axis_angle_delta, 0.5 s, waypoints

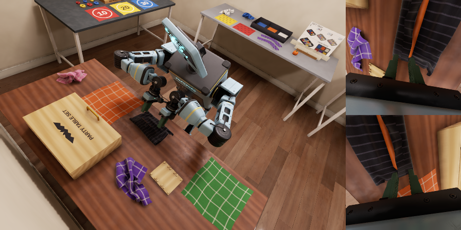R 469 -83 96, 47 -2 -88, 88 -9 47, 24. L 480 67 96, 47 -1 -88, -88 9 -47, 24. Base. Camera 1048 412 1005, -58 -29 -76, -63 75 19

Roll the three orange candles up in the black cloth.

right position: 1.0 0.2 -0.6; rotation: 0.11 0.99 0.00 4.5; gripper: 0.0
left position: 1.0 0.1 -0.5; rotation: -0.10 0.99 0.01 4.5; gripper: 0.0
